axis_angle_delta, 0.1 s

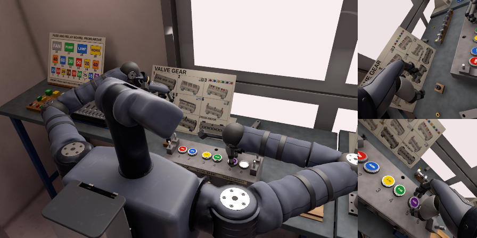R 442 -114 121, -1 -1 -100, 99 15 -1, 35, tips 15 22 124, 24 72 126, 6 72 125, -10 42 57, -22 41 51. L 555 228 201, 0 1 -100, -78 63 0, 40, tips 14 -19 124, 24 -75 125, 6 -74 125, -10 -40 66, -21 -39 60. Base. Camera -323 -330 874, 71 39 -58, 43 -90 -8

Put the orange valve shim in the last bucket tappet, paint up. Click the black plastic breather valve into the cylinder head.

right position: 0.0 0.0 0.4; thumb: 0.0 0.0 0.0; index: 0.0 0.0 0.0; middle: 0.0 0.0 0.0; ring: 0.0 -0.2 0.5; little: 0.1 -0.1 0.4
left position: -0.1 -0.1 -0.3; rotation: -0.01 -0.02 1.00 0.5; gripper: 3.8; thumb: 0.1 -0.2 0.0; index: 0.0 0.2 0.0; middle: 0.0 0.2 0.0; ring: 0.0 0.0 0.0; little: 0.0 0.0 0.0
